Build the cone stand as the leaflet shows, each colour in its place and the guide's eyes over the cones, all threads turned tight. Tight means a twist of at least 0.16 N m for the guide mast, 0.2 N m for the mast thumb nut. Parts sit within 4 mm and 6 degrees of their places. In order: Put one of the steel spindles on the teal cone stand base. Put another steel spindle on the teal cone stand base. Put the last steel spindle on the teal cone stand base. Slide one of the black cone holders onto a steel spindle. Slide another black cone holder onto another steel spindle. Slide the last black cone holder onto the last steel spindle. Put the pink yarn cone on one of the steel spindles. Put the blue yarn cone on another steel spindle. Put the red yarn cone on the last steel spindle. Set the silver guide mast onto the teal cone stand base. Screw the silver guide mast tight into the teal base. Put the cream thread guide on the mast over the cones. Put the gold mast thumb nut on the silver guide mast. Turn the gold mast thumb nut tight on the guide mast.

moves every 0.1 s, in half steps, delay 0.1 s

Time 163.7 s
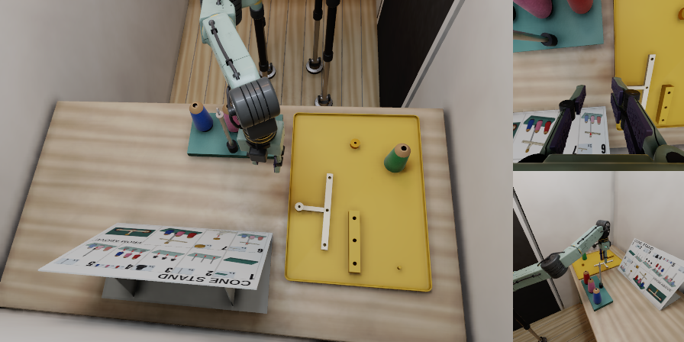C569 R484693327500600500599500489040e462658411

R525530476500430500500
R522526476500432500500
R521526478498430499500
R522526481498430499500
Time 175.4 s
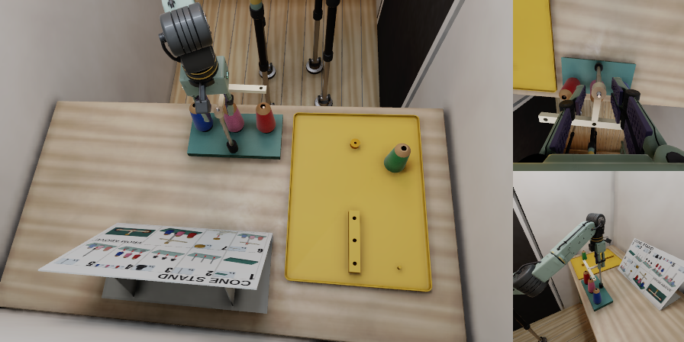C569 R458676353500600499400500500038e441651434

hold
hold
hold
hold
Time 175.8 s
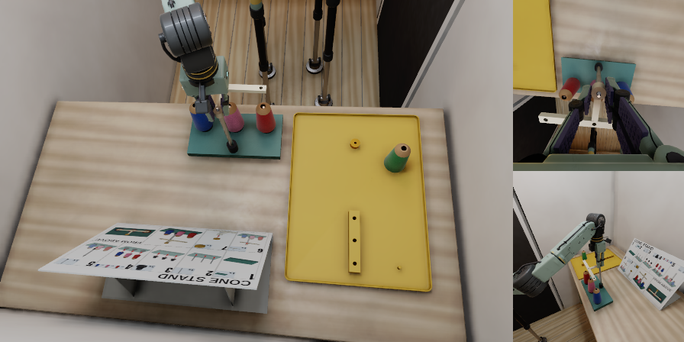C569 R458676353500600499400500500021e441651435

hold
hold
R500500500500498500500
R500500500500496500500
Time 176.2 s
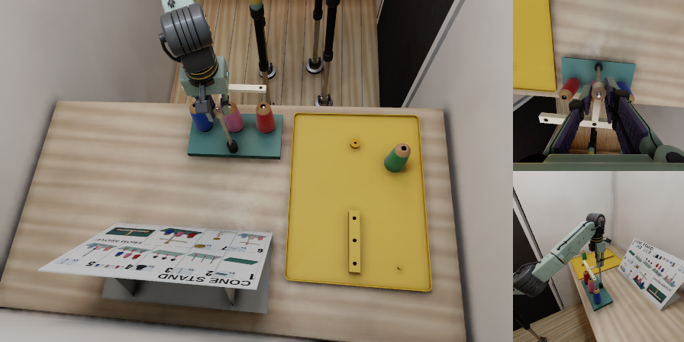C569 R458676353500600499400500500020e441651434

R500500500500494500500
R500500500500494500500
R500500500500496500500
R500500500500498500500
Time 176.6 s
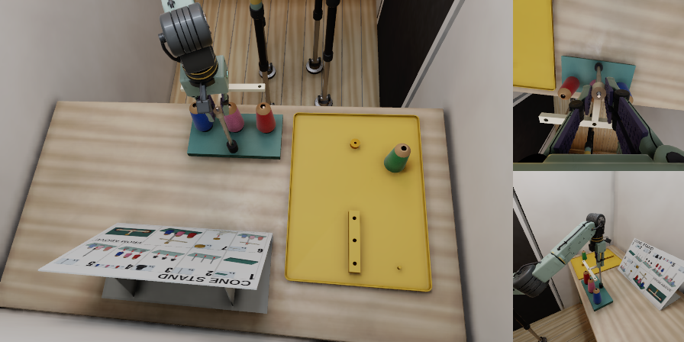C569 R458676353500600499400500496020e441651434

hold
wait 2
R500500500500502500500
hold
R500500500500502500520
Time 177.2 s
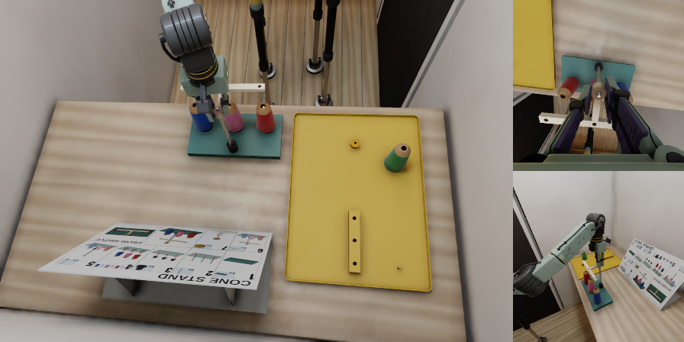C569 R458676353500600499400500496020e441651434

hold
hold
hold
hold
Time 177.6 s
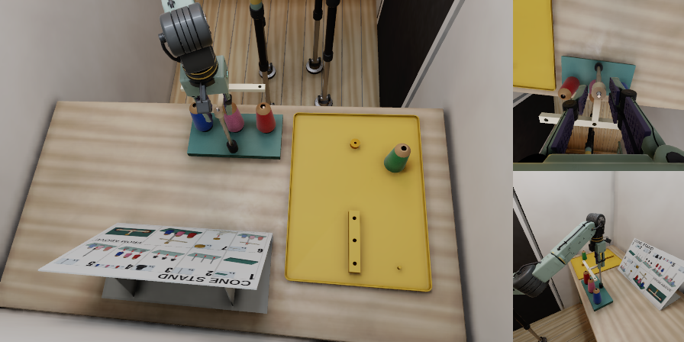C569 R458676353500600499400500497040e441651434

hold
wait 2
R502482501e509484501
R502460501
R509442501
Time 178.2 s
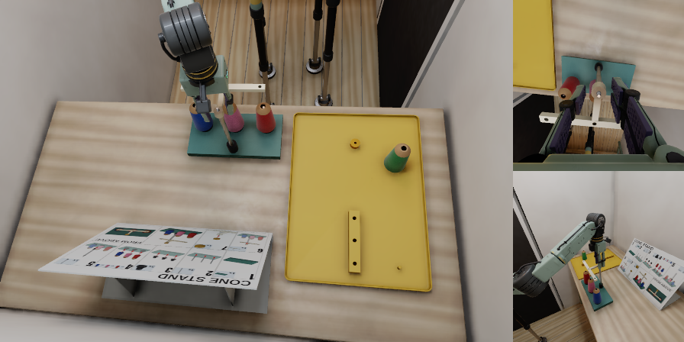C569 R458675353500600500400500497040e441650434

R519442500500498500500e531466489
R543468499e524474492
R568498501500500500504e513490492
R585524501e505504489
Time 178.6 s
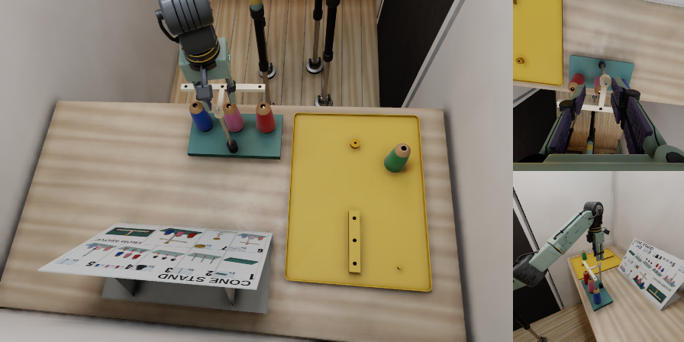C569 R463664353500600499400500496040e447644433

R593542500500498500500e504512483
R593552500e505514482
R593556500e507518478
R590556501501498498500e510518473
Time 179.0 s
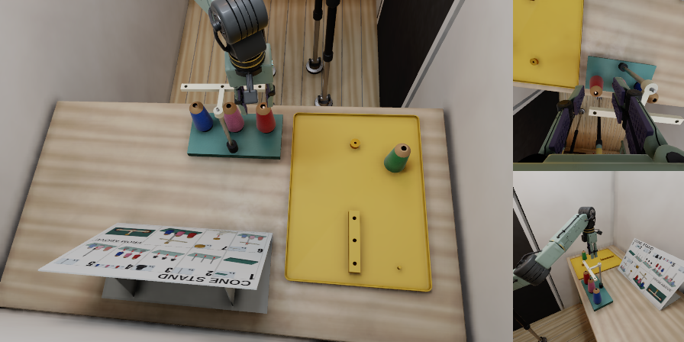C569 R482672353500600499400500495044e448646430

R588558500e513518473
R590562501e518520469
R590562501e521520468
R590562501e525520466
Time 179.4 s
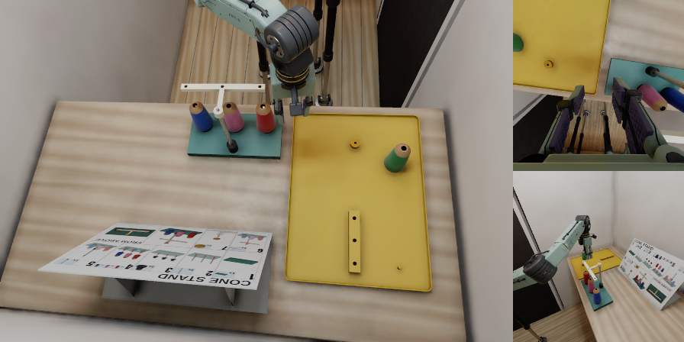C569 R505687354500600500400500494044e452651422

R587562502500498500500e528522464
R584564502e531522463
R585564501e534524462
R584564499e537526462
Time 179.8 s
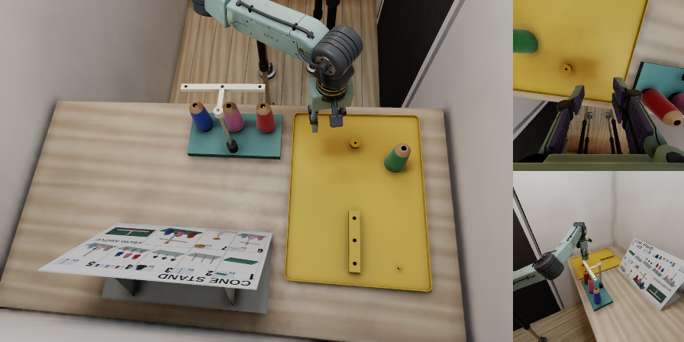C569 R521699354499600500400499493044e458654415

R578562501e539522466
R561550501499498497500
R540534500
R517516499
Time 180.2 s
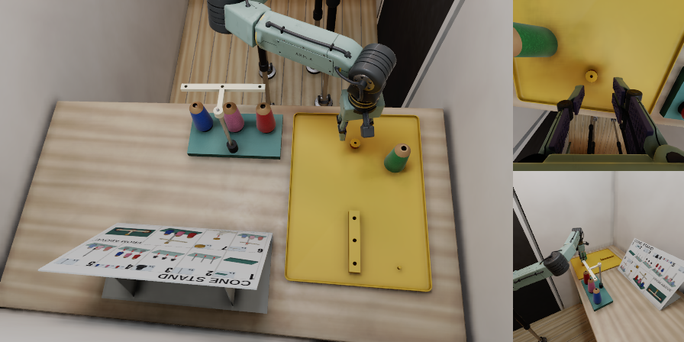C569 R539713354500600500400500493044e467660407

R506504502500500500500
hold
hold
R499514494
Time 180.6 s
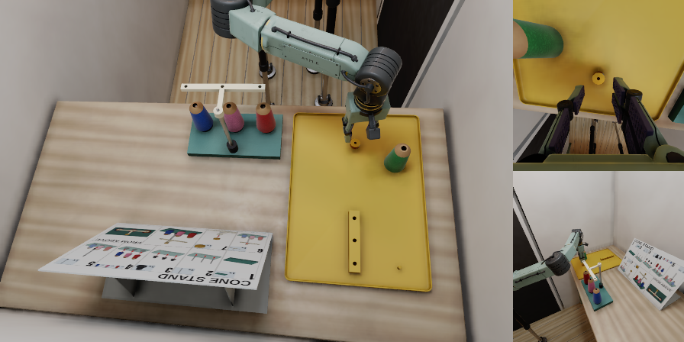C569 R540714354500600500400500493044e467660407

R501532491
R502548494e498516496
R501554498
R500546500498502499500
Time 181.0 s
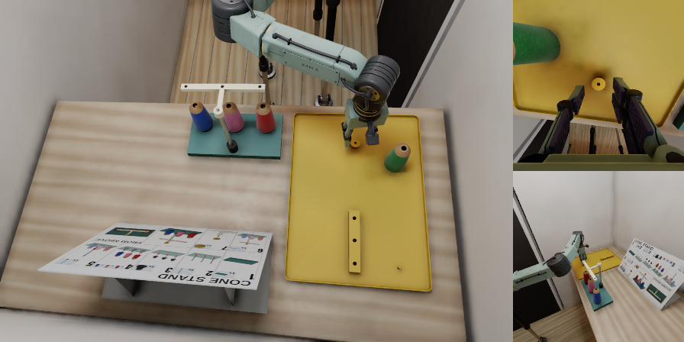C569 R540720353500600500400500493044e467663406

R500534500
R499516502500500500500
hold
hold
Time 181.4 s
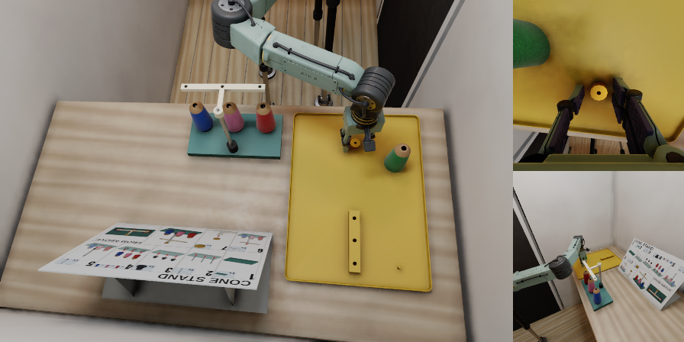C569 R540728353500600500400500493044e466667405

R500500500500500500460
R500500500500500500460
R500500500500500500460
R500500500500500500461
hold
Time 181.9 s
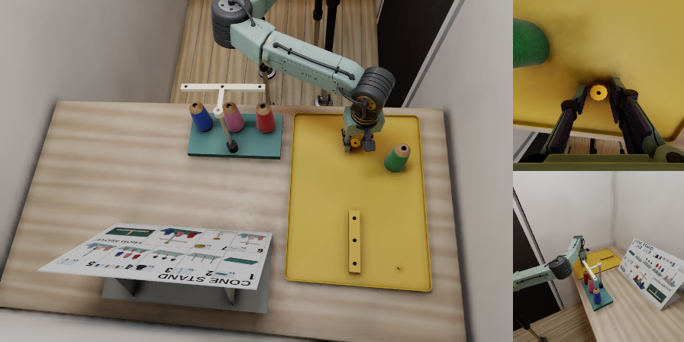C569 R540727353500600500400500493032e466667405

hold
hold
hold
hold
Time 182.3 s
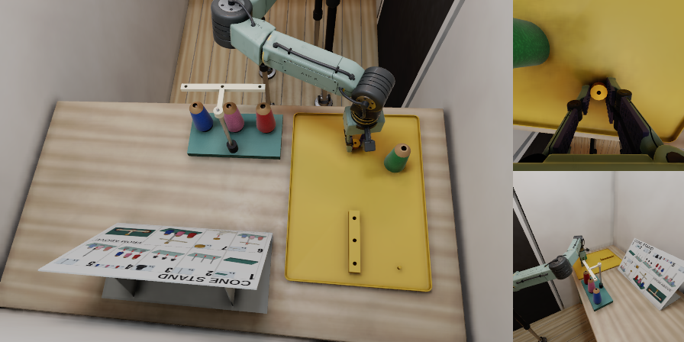C569 R540727353500600500400500493023e466667405

hold
R498482499
R496464500
R484450502500506500500e491472513
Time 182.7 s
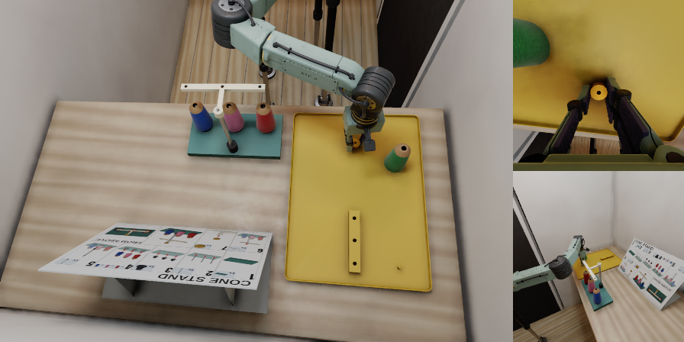C569 R540726353500600500400500493023e466666405

R470440502500512500500e485466519
R452428500500518500500e477462528
R438422503500522500500e471462534
R433418504500524500500e470462535
